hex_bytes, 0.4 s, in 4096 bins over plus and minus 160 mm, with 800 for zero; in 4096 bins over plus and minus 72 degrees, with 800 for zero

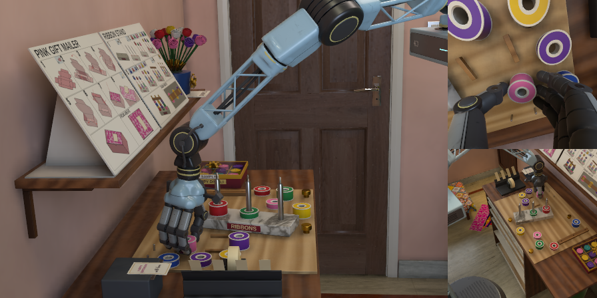R -128 639 1533, -9 100 2, -53 -3 -84, 52, tips 0 -40 176, 30 36 178, 0 36 178, -30 35 178. Camera 680, -1 25 97, 100 4 0

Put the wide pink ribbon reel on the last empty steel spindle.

8017F3746800800800C748008B17D080078C7E58007887E680078B7E4
